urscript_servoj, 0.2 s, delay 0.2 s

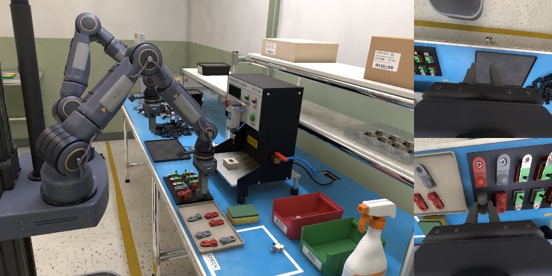R joints -34 57 -35 93 14 42 0, 501 -110 42, 0 0 -100, -2 100 0, 21. L joints 15 16 12 115 -30 52 16, 388 271 154, 1 0 -100, -2 100 0, 30. Torso joints 500. Base. Camera 140 -1120 622, 32 88 -34, 94 -33 5
servoj([-0.6021, 0.9924, -0.6192, 1.6162, 0.2523, 0.7266, -0.0040]) # right
rq_move(206) # right
servoj([0.2625, 0.2729, 0.2042, 2.0076, -0.5240, 0.9060, 0.2859]) # left
rq_move(185) # left
set_torso([0.500])
set_base([0.000, 0.000, 0.0000])

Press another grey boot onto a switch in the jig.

servoj([-0.5846, 1.0198, -0.6061, 1.6138, 0.2598, 0.6977, -0.0086]) # right
rq_move(255) # right
servoj([0.2613, 0.2770, 0.2045, 2.0011, -0.5233, 0.9109, 0.2856]) # left
set_torso([0.499])
set_base([0.000, 0.000, 0.0004])
